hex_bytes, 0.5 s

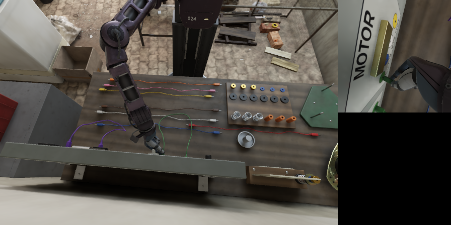R -53 668 80, 66 42 -63, -50 86 4, 0, tips 5 34 104, 13 47 106, 6 38 55, -9 35 49, -18 35 44. Base. Camera 739, -2 93 36, 100 3 0

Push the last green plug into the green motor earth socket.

79F8357BC800800800FFF79A7768197E18C082F800800800800800800800800800800800800
